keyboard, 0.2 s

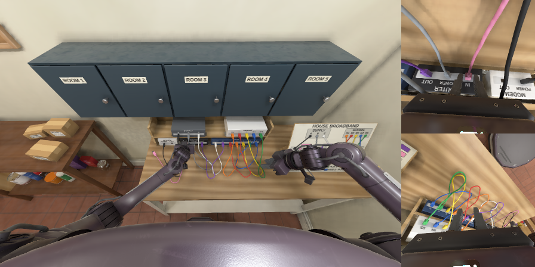R 307 586 275, -32 89 32, -71 0 -70, 25. L -92 715 465, -1 69 73, -100 0 -1, 25. Base. Head 0 52. Camera 769, 0 79 61, 100 0 0

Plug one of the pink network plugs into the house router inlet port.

-
